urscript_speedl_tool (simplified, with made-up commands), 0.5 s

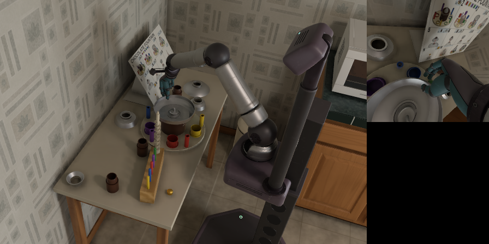R -4 1256 1580, 12 95 -27, -37 30 88, 21, tips 15 29 125, 23 64 125, 6 64 125, -10 41 63, -21 39 57. Base. Camera 1398, 4 67 74, 100 -7 0

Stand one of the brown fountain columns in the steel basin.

speedl(in_tool([-0.003, -0.009, -0.038, 0.00, 0.01, 0.00]), a=5)
rq_move(182)
set_thumb([-0.001, -0.012, 0.000])
set_index([0.000, 0.011, 0.002])
set_middle([0.000, 0.012, 0.000])
set_ring([0.000, -0.002, 0.003])
set_little([0.000, 0.000, 0.004])
set_base([0.000, 0.000, 0.000])
